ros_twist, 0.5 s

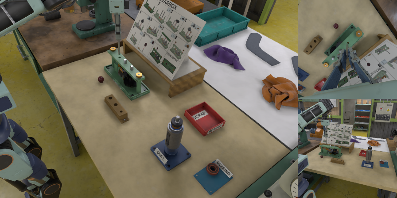R 617 -4 248, -1 0 -100, 57 82 -1, 8. Base. Camera 65 -837 826, 48 52 -71, 76 -64 5

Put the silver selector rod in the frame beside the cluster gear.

twist: {linear: {x: 0.002, y: 0.005, z: -0.015}, angular: {x: 0.00, y: 0.00, z: 0.00}}
gripper: {position: 0.000}
cmd_vel: {linear: {x: 0.000, y: 0.000}, angular: {z: 0.000}}
